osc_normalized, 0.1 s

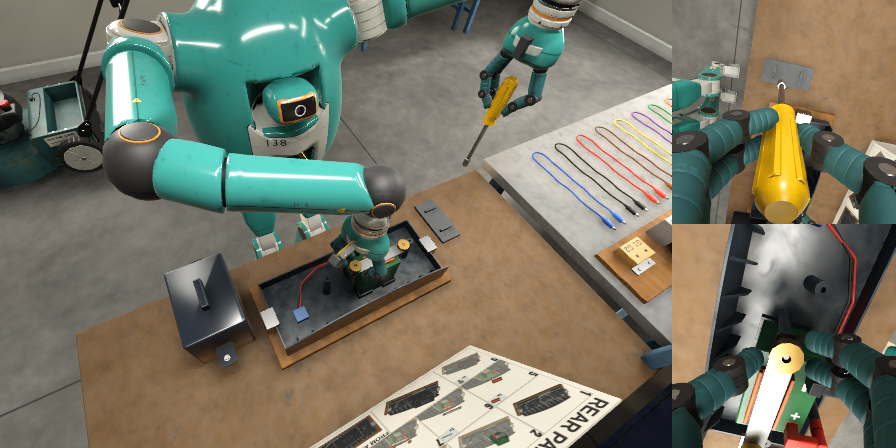R 480 -19 153, -2 -1 -100, -94 -33 2, 29, tips 0 -23 145, 12 23 147, -12 23 147. L 391 318 364, 0 0 -100, 99 16 0, 13, tips 0 16 145, 12 -12 145, -12 -16 146. Base. Camera 704 -227 742, -46 31 -83, 47 88 6

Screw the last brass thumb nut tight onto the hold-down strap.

[-0.003, 0.004, 0.000, -0.001, 0.001, 0.327, 0.70, 0.000, 0.000, 0.000, 0.000, 0.000, 0.000, 0.000, 0.000, 0.000, 0.000, 0.000, 0.000, 0.000, 0.000, 0.000, 1.00, 0.000, 0.000, 0.000, 0.000, 0.000, 0.000, 0.000, 0.000, 0.000, 0.000, 0.000, 0.000]
